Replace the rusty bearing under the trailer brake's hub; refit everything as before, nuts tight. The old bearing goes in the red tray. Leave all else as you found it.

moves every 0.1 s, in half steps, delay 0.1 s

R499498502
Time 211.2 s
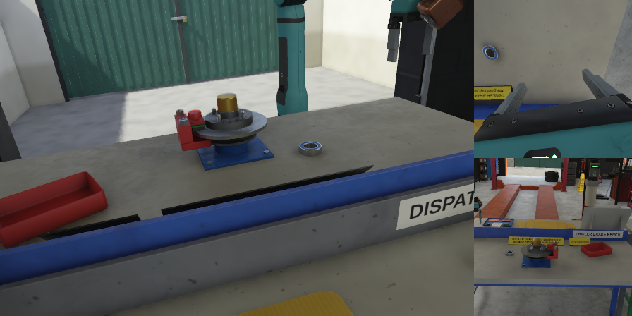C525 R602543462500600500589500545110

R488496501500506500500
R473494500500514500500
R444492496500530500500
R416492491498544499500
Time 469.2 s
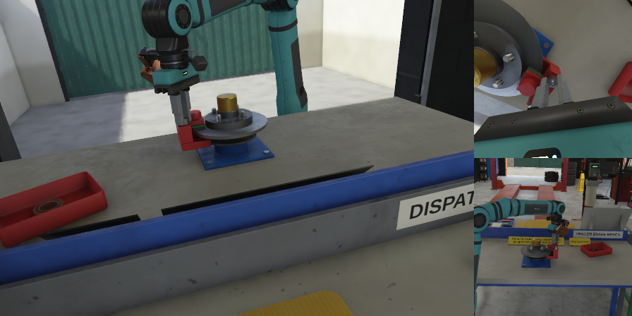C525 R464567445500600500445500417018

R501496501500568500500
R500496503500536500500
hold
hold
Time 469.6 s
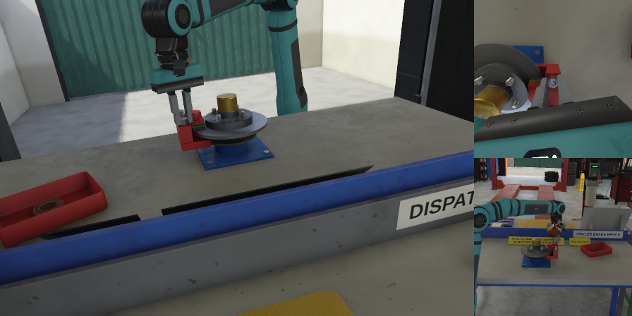C525 R464567445500600500412500452018

hold
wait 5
R501494503500500500511
hold
R501496503
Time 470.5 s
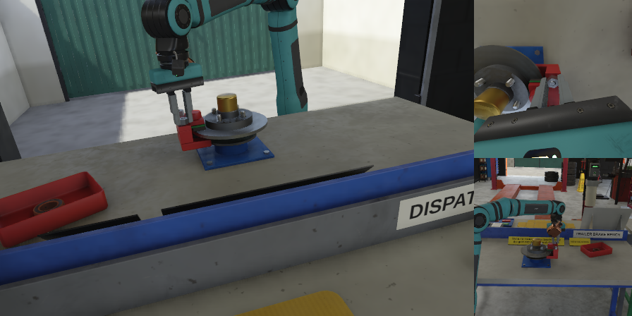C525 R464566445500600500412500453029

hold
R501498503498476499500
R501498503498434499500
R501498503500394500500
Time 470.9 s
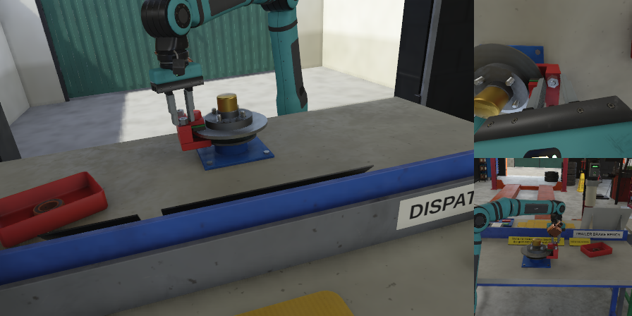C525 R464566445500600500415500447029

R500498503499374502500
R501496501499368501500
R502496503498368501500
R501496504500368500500
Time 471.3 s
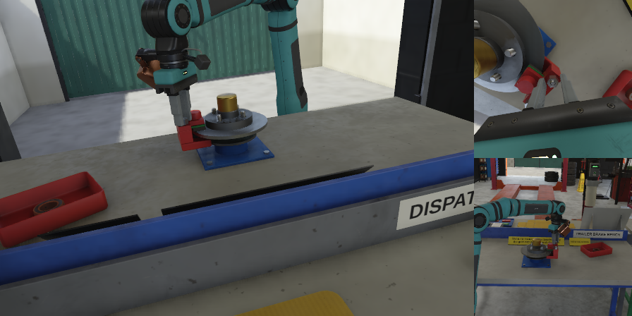C525 R464566445500600500473500404029

R500498502500368500500
R500498502500368500500
R500498502498368500500
R501496503497368501500
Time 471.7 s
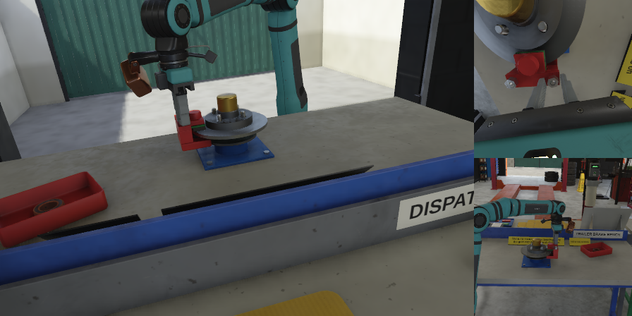C525 R464566445500600501550500413029

R500496503497368500500
R501496504499368501500
R502498503500368500500
R501498504500368500500
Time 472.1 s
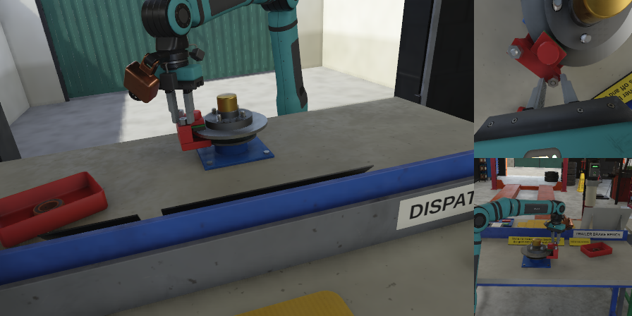C525 R464566445500600500597500475029

R500498502500368500500
R500496502500368500500
R500496502500368500500
R501496503500368500500
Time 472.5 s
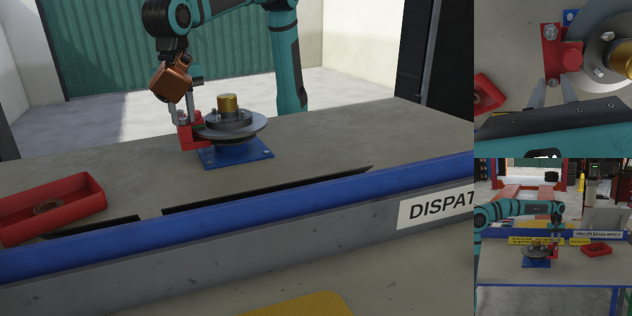C525 R464566445500600500585500552029

R500498503500368500500
R500498503500380500500
R501498502500400500500
R501496502499432498500
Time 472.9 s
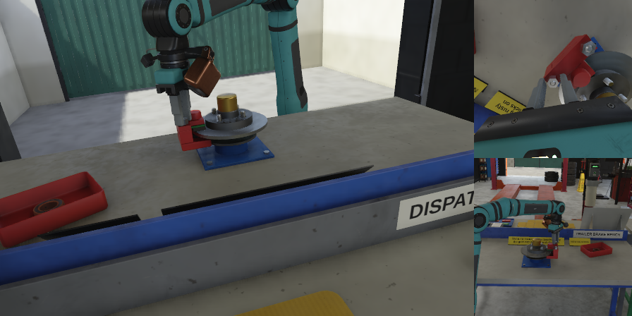C525 R463566445500600500526500597029

R503496504500464498500
R500496504
hold
R500498502500500500471
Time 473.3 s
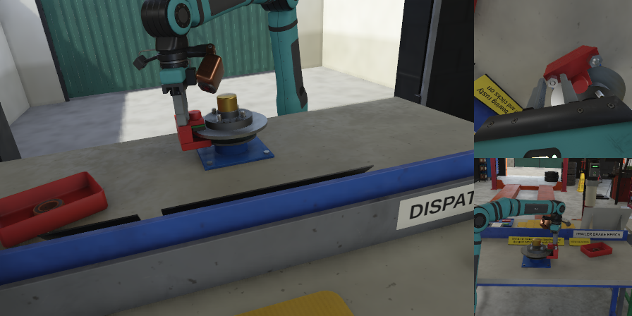C525 R464566445500600500503500600029

hold
hold
hold
R502498504500524500500
R502498504500566500500
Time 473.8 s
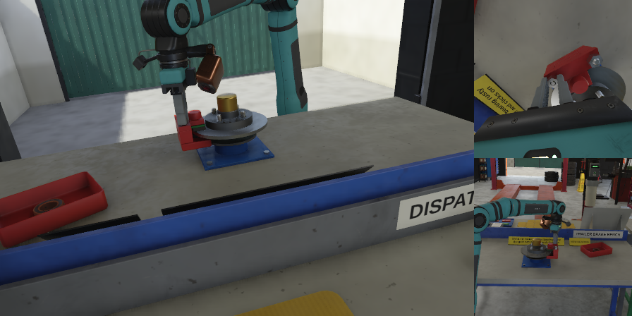C525 R463566445501600500503500600018

R502498504500606500500
R501498504500628500500
R501498502500632500500
R501498502500634500500
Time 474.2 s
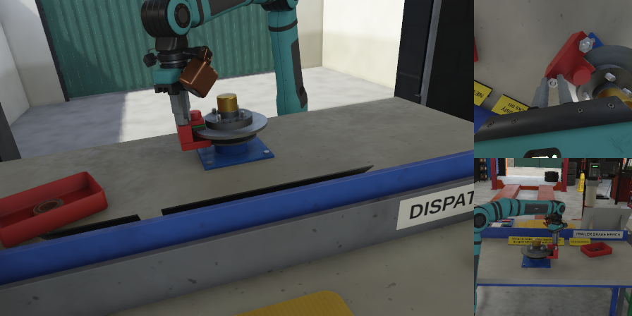C525 R464566445500600500559500580018

R501498501500632500500
R500498503500632500500
R501498503500632500500
R501498502500632500500
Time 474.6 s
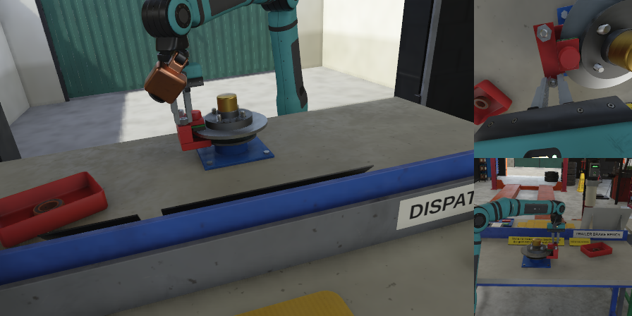C525 R464566445500600500597500523018

R500498502500632500500
R500498502500632500500
R501498502499632498500
R499498503499632498500
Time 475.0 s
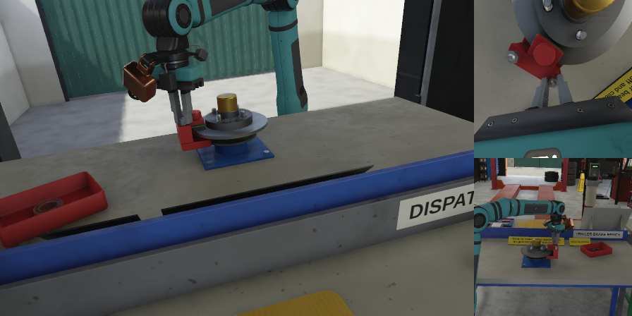C525 R464566445500600500585500447018

R500498503500632500500
R500498503500634500500
R499498502500634500500
R500498502500632500500
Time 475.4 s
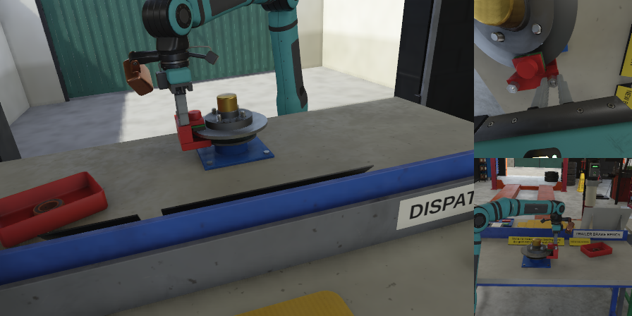C525 R464566445500600500521500402018

R500498502500632500500
R500498502500632500500
R499498503499620498500
R499498503499600498500
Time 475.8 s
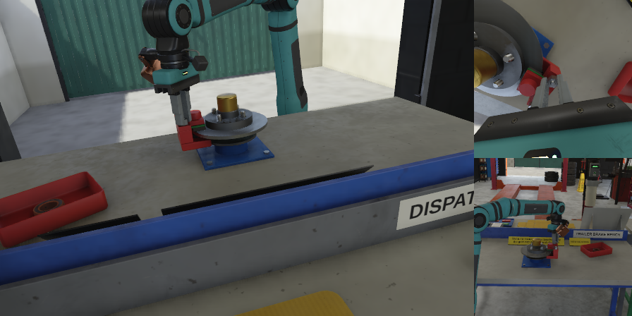C525 R464567445500600500445500417018

R500498503500568500500
R499498504500536500500
hold
hold
